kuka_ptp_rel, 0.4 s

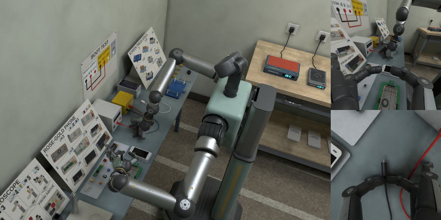R joints 99 7 -119 102 -49 -13 -131, 512 65 1, 27 22 -94, 68 -73 3, 0, tips 0 -11 128, 23 88 141, 0 6 130, -23 104 128. L joints -11 69 18 98 -69 54 118, 451 344 190, 23 -95 -21, -97 -23 -2, 16, tips 0 18 129, 23 -102 129, 0 -16 131, -23 -102 129. Torso joints 634. Base. Camera -1 1288 1473, 21 -70 -68, -93 -36 9

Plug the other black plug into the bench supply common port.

R: PTP_REL {A1 2.15, A2 0.61, A3 1.49, A4 1.36, A5 -1.65, A6 1.55, A7 1.13}
R: SET_index({index_x 0.0, index_y -3.0, index_z 1.1})
L: PTP_REL {A1 -0.23, A2 -0.08, A3 0.33, A4 0.11, A5 -0.12, A6 -0.03, A7 -0.04}
L: GRIP(15.7)
